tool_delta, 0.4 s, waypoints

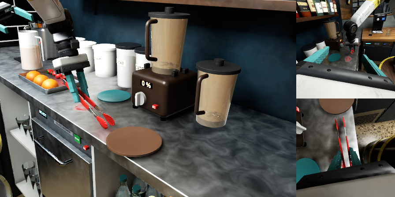R -218 340 843, 28 93 -23, -64 0 -77, 27. L -502 123 1056, 86 24 -44, -50 32 -80, 110. Camera 1343, 1 37 93, 100 -4 0

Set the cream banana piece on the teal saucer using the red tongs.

R530495447503501492499 L500500500500500500500
